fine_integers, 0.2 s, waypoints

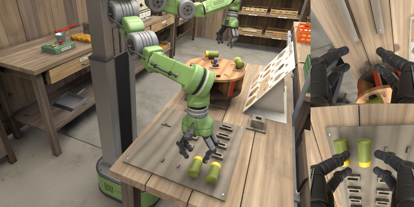R 513 -449 894, 11 0 -99, -99 0 -11, 43, tips 18 -29 146, 18 30 146, -18 30 146, -18 -30 146. L 399 443 1007, -4 -13 -99, 94 -34 0, 50, tips 18 33 147, 18 -33 147, -18 -33 146, -18 33 147. Base. Camera 632 -1011 1414, -37 77 -52, 90 44 1
51323,-44876,89374,-21648,21699,-1153,4341,1842,-2933,14622,1842,3008,14636,-1842,2957,14629,-1842,-2965,14620,39925,44260,100701,24992,17603,-1642,4955,1842,3300,14675,1842,-3256,14666,-1842,-3259,14628,-1842,3286,14656,0,0,0

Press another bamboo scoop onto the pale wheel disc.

51307,-44852,87945,-21645,21708,-1093,4329,1842,-2927,14622,1842,2931,14636,-1842,2879,14628,-1842,-2925,14620,39933,44241,100707,24995,17605,-1637,5021,1842,3314,14674,1842,-3252,14665,-1842,-3234,14629,-1842,3267,14657,19,23,4
